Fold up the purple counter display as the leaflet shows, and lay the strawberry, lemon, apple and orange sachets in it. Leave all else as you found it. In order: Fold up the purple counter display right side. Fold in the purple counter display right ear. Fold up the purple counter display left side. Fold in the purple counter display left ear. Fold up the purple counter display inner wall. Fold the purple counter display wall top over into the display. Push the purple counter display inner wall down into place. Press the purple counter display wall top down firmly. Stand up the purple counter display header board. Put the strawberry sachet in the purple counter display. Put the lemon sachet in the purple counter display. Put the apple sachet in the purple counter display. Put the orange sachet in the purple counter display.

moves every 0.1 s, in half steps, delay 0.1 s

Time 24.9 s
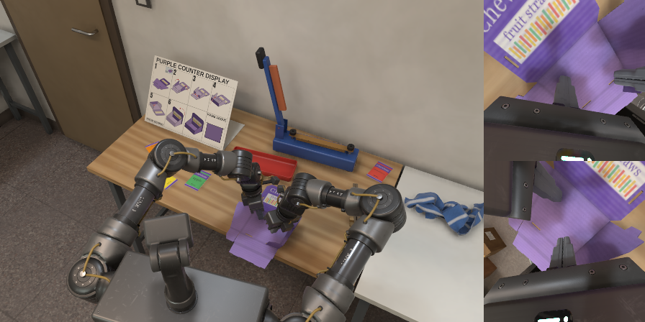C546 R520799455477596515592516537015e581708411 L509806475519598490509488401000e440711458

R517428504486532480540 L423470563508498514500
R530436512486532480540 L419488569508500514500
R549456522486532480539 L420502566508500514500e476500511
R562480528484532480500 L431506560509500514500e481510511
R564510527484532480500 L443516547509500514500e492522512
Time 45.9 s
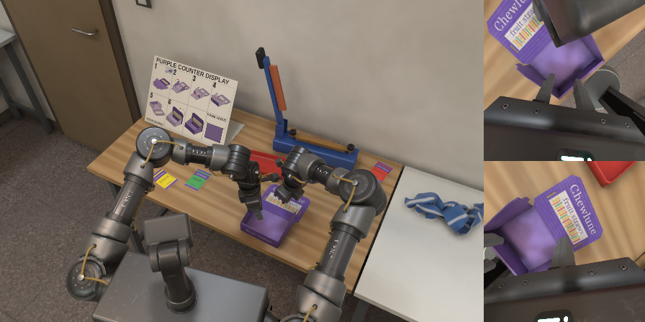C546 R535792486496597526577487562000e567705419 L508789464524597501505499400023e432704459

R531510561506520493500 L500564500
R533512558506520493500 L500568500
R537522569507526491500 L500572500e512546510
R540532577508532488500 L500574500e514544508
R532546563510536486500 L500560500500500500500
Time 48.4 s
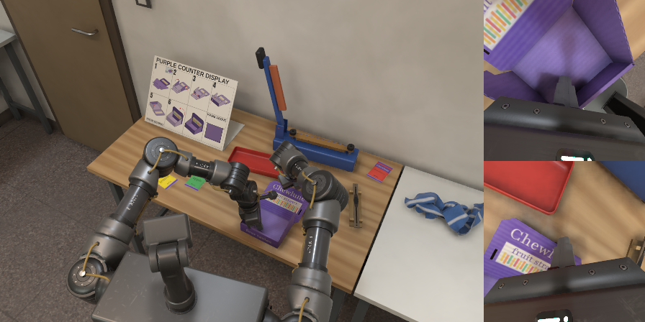C546 R545801505519593530592473527000e550717429 L509809464525597501505500400000e434717463

R483444477480498514500
R478444470476498515500
R476448464475500514500
R472456459475500514500
R470464456476500515500
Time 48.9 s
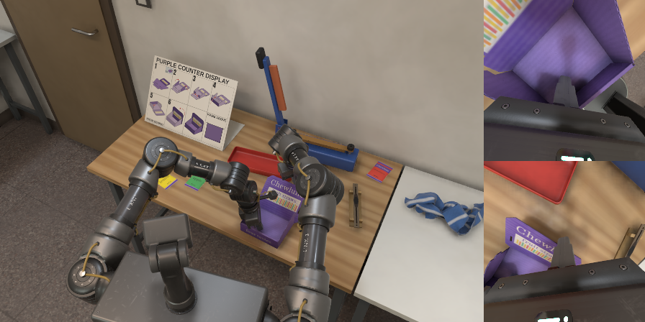C546 R541788498509599514594487531000e545710428 L509809464525597501505500400000e434717463

R468474454476500515500
R468484454476500515500
R470492456479500512500e490482495
R476488458485500510500e503472490
R479492461486500508500e507476489
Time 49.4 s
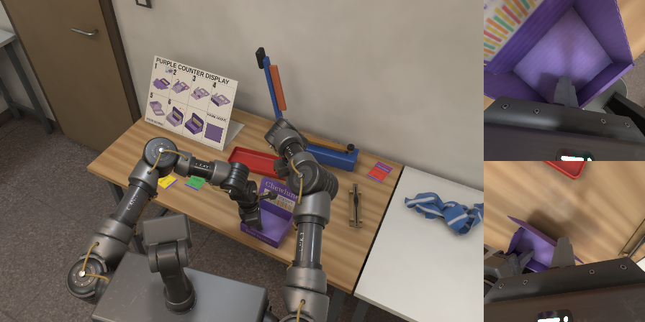C546 R534783488499600498595502532000e543705427 L509809464526597501505500400000e434717462

R481496467488500507500
R484500474
R486500480
R489498483
R490498485
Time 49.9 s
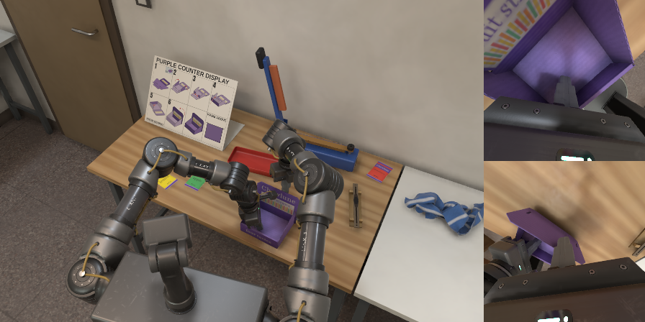C546 R530782481496600493595506532000e546703425 L509809464525597501505500400000e434717462

R491498486e515484488
R494500489e511484489
R497500493e508488493
Re505496496
R500502500
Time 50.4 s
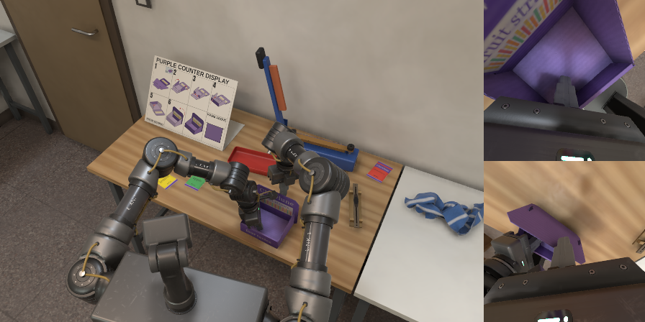C546 R528781479496600493595506532000e548700424 L509809464526597501505500400000e434717463

hold
hold
R523488500500500500530 L500486500
R548474492500502500500 L500458500499500503530
R573458468502514499500 L494420500500500504500
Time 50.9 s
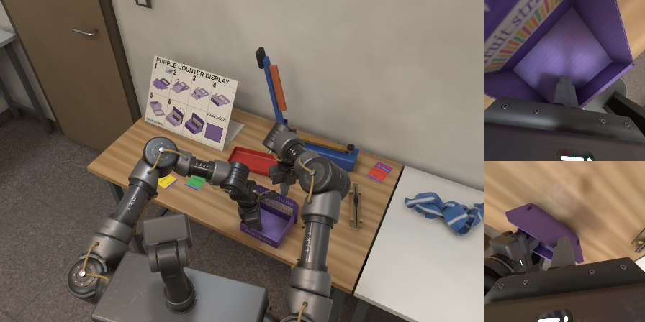C546 R532780479496600493595506531003e550699422 L508807464525597501505500400000e434715462

R579454436505528496500e601456439 L480400499499500509500
R577454420507538495500e609446420 L452402499500500513500
R568462419507538495500e594452420 L427422500500500513500e453428488
R554470435506538493500 L401448503499500513500
R541476450506536493500 L385466507499500513500
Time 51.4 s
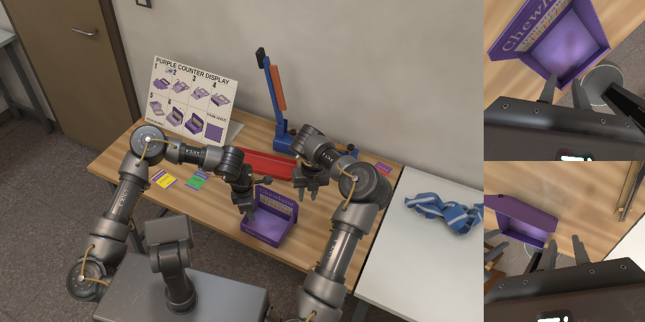C546 R549770463498600499600502505030e572688406 L496787464517599501505500400030e425699459

R524486472503526497500 L381478507499500513500
R512494487 L382480506499500513500
L389482506499500513500e426470496
L398482506499500513500
L412486505499500515500
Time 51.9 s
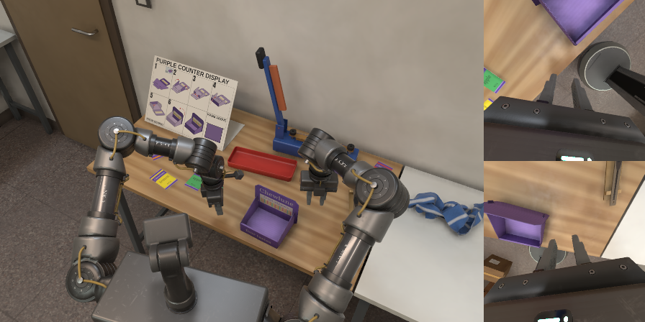C546 R552768459499600500600501494030e577687402 L469782465506600500505500400030e407692459

L432488502500500513500
L460494500499500509500
L483498500500500504500
hold
hold
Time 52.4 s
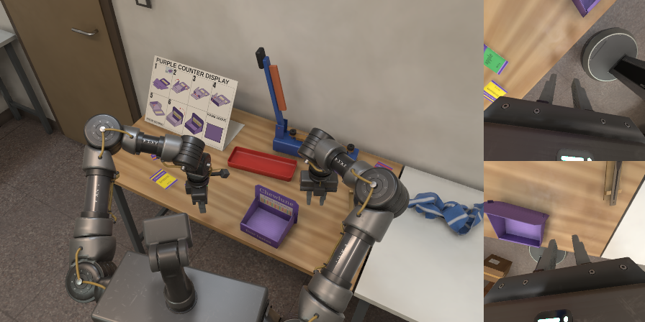C546 R552768459499600500600501494030e577687402 L460781465500600500505500400030e402690458

hold
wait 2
R499500498 L499498498
hold
hold
R499498498
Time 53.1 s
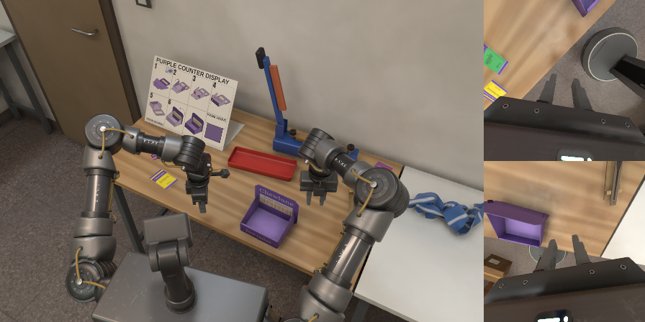C546 R552768459499600500600501494030e577687402 L460780465500600500505500400030e402690458

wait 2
B503500499
B511500496
B523500492
B536500487
B546499482
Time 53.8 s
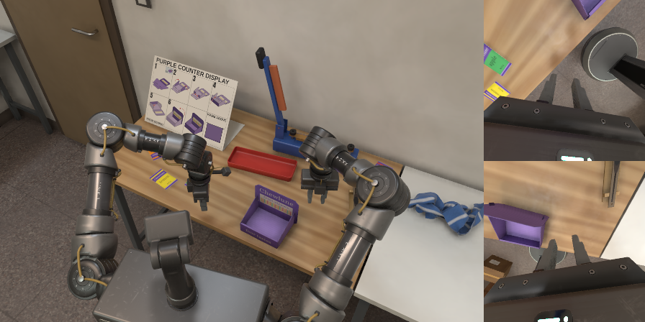C546 R555767463500600501600500493030e580687408 L463780470500600501504500400030e406690467

L504504505 B555499478
B562499477
B567498477
B568498476
B567498477
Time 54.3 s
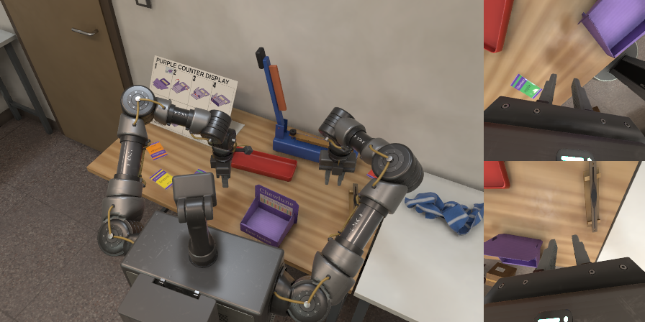C546 R574768484500600500599500485030e595687428 L484780499500600500495500400030e427690501

R501500497 B565499479
B560499480
B553499482
B542499485
B531499489
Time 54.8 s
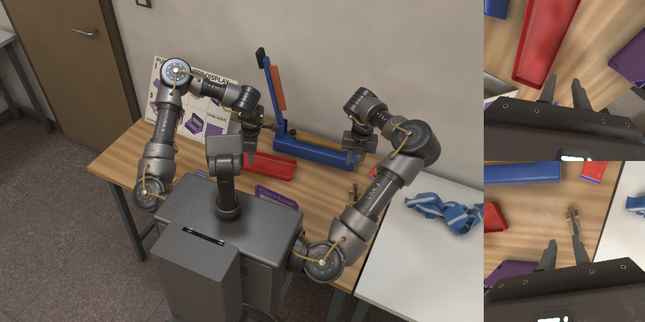C546 R595769505499600500597501477030e611687446 L505781527500600500488500401030e448690531

B519500494
R495496498
hold
hold
hold
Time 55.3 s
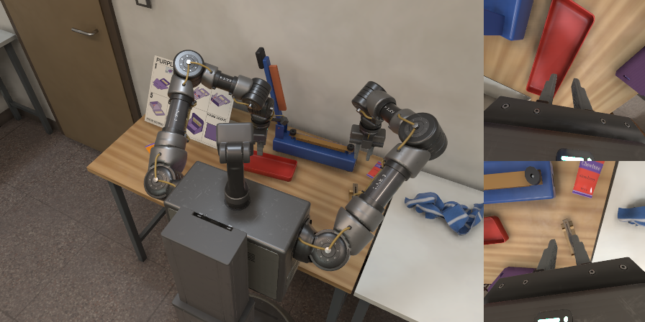C546 R599768509500600500597501476030e613687449 L510780532500600500487500401030e451690535

hold
hold
hold
hold
R518514513500510500500 L478500510500510500500
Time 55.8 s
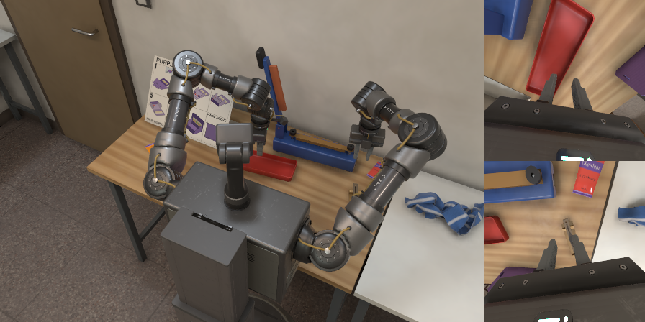C546 R599768509500600500597501476030e613687449 L510780532500600500487500401030e451690535

R540532528500520500500 L455500523500520500500
R563552543500528500500 L427500540500526500500
R573560552500530500500 L413500546500528500500
R581566555499530498500 L403500549500528500500e407500503
R581568555499528498500 L403500549500528500500
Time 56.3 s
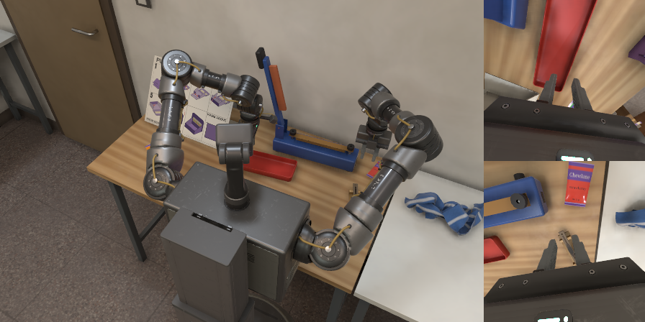C546 R611778517499600500591501459030e613698457 L496780539500600500470500405030e435690537

R577564552501528497500 L404500551500526500500
R571562546502528499500 L401498550501528502500
R555556537502528499500 L403500549501528502500
R535548525502526499500 L407498548501528502500e424506486
R520530514501518497500 L411498546500526500500e430506484
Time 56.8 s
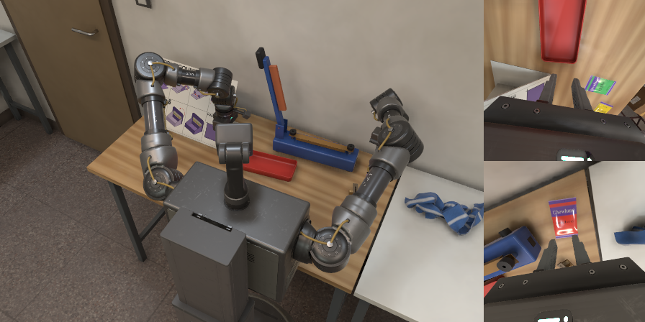C546 R627793528499600500579500439030e607713469 L473780551500600500449500414030e414693535

R508512505 L417498542500526500500e438506483
L430500535500528500500
R500500500500500500500 L444500527503526501500
L468500516501518502500
R500500500
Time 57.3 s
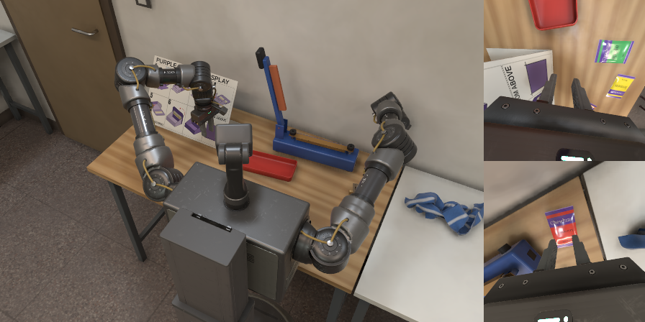C546 R628795529500600500576500435030e606715470 L456780559501600500432500427030e403694532

hold
hold
hold
R501532502
R501562504
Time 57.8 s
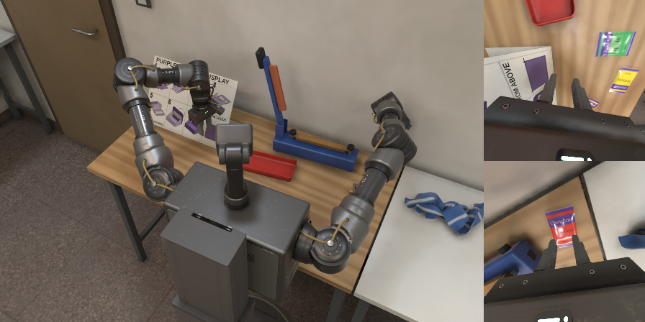C546 R628795529500600500576500435030e606716470 L455780560500600500431500428030e403694532

R503576503
R501562504
R500542500
R497528499
R500514500
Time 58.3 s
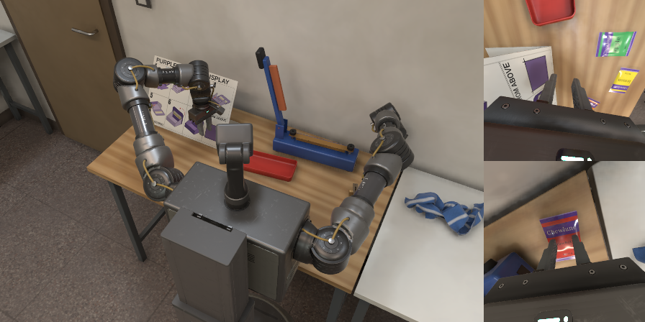C546 R629809530500600500576500435030e607725472 L455780560500600500431500428030e403694532

hold
hold
R502506499500500500497
hold
hold
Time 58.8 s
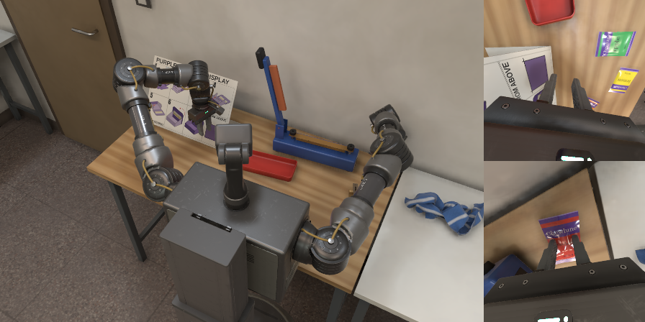C546 R629810530500600500576500435027e608725472 L455780560500600500431500428030e403694532

R499506498498500501497
hold
hold
R500506500500500500500
R500506500500500500497
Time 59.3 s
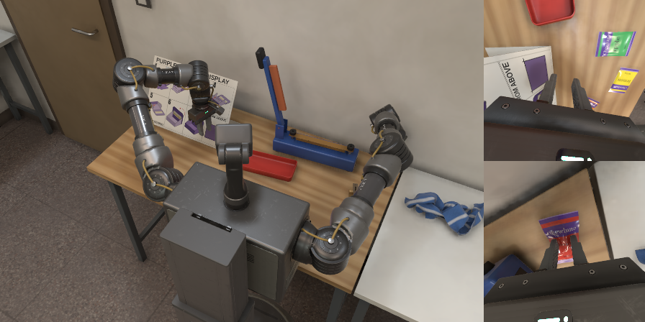C546 R629810530500600500576500435024e607725472 L455780560500600500431500428030e403694532

hold
R499506498500500500497
hold
R501506497500500500497
hold
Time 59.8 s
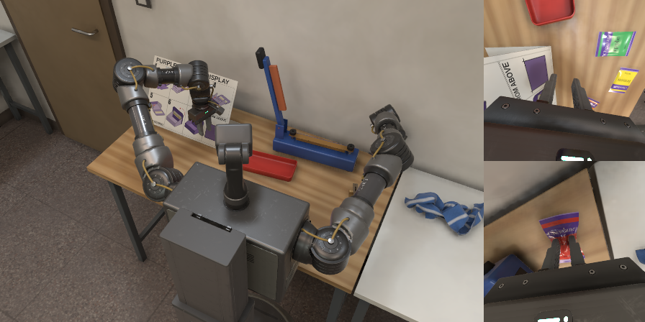C546 R629810530500600501576500435016e608725472 L455780560500600500431500428030e403694532

R502506499498500501497
hold
R500506500498500501497
R500506500500500500500
R500506500500500500497
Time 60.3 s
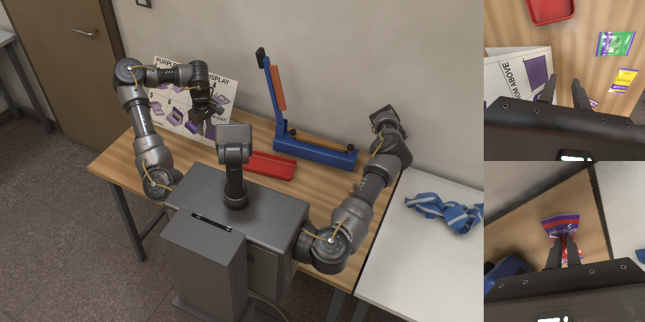C546 R629810530500600500576500435011e607725472 L455780560500600500431500428030e403694532

hold
R501506497500500500497
hold
hold
R502508499
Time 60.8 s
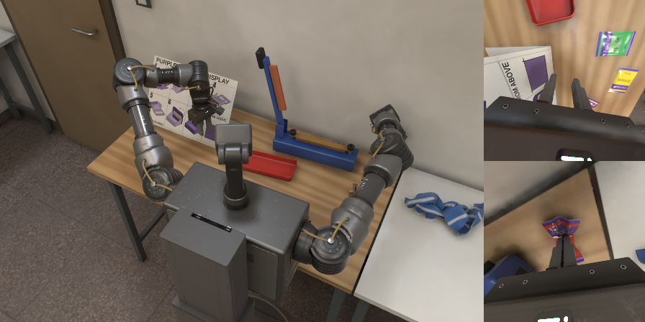C546 R628810530500600501576500435002e608725472 L455780560500600500431500428030e403694532

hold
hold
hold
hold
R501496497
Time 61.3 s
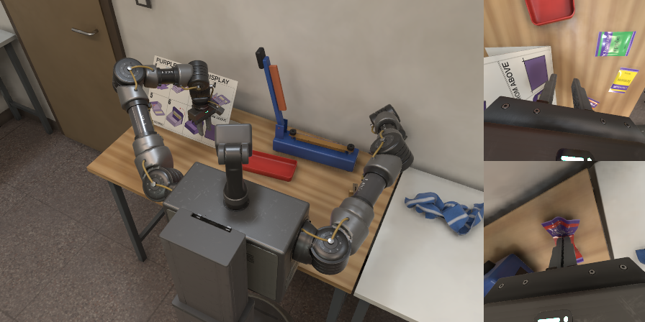C546 R629810530500600501576500435002e608725472 L455780559500600500431500428030e403694532

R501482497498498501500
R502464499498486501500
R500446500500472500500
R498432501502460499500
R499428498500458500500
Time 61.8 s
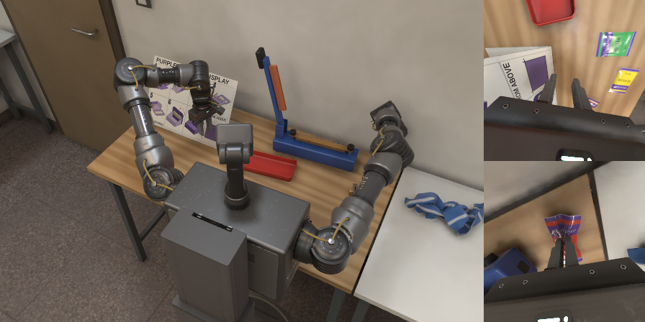C546 R629802530500600500583500444006e607719471 L455780560500600500431500428030e403694532

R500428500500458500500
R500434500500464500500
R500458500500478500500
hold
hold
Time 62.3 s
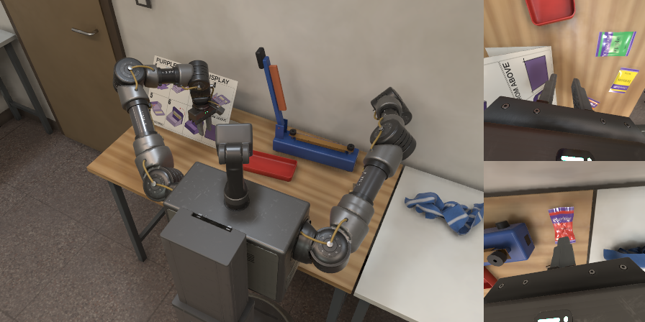C546 R629788530500600501595500468000e604711470 L455780560500600500431500428030e403694532

hold
R501518502500504500533
R499536503500508500500
R499552503500512500500
R501554504500512500500
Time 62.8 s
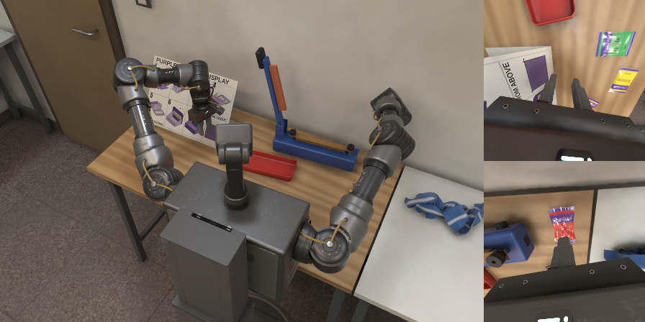C546 R629793530500600500594500465010e605714471 L455780560500600500431500428030e403694532

R501554502500512500500
R499554503500510500500
R499552503500508500500
R500550500
R500540500
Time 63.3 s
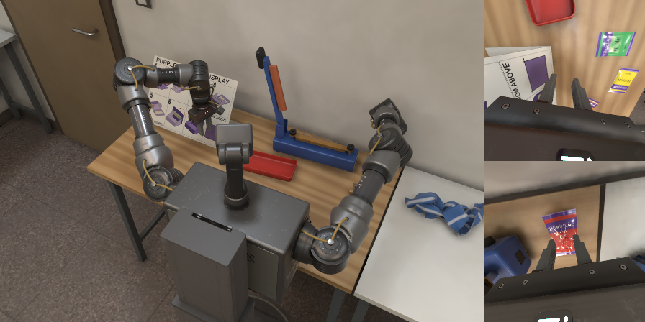C546 R629806530500600500591500458033e606723473 L455780560500600500431500428030e403694532

R500530500
R500516500
hold
hold
R502508499500500500497
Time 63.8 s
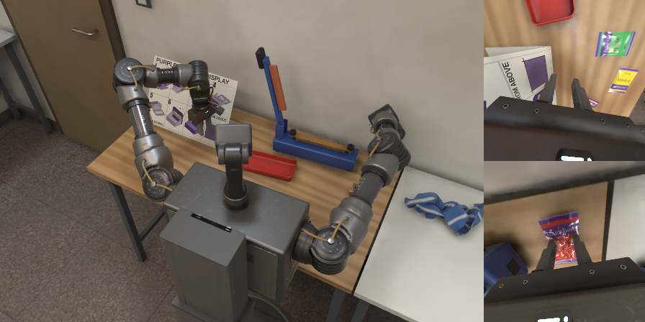C546 R628810530500600500591500458033e606726473 L455780559500600500431500428030e403694532

hold
hold
R500508500500498500497
hold
hold
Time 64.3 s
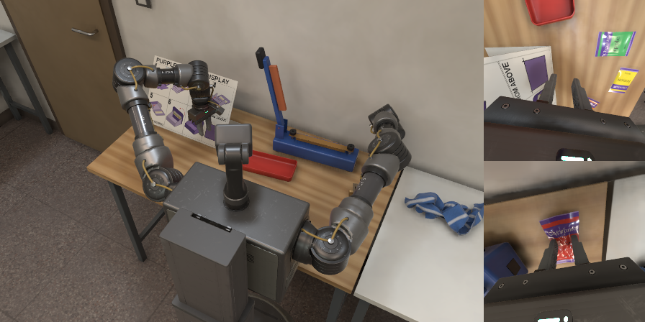C546 R628810531500600500591500458027e606725473 L455780559500600500431500428030e403694532

R502508499498500501497
hold
R502508499500500500497
R500508500500500500500
R502508499500500500497
